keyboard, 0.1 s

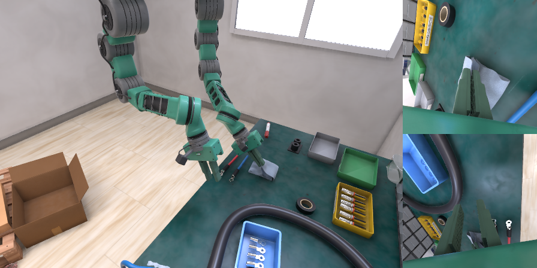R 58 541 520, 36 91 -23, -76 42 49, 24. L 263 618 675, 60 70 -39, -66 71 25, 3. Base. Camera 1439, 2 57 82, 100 -3 0

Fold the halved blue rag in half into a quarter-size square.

L> a6 f6 w2 i1 e1 l1 z2
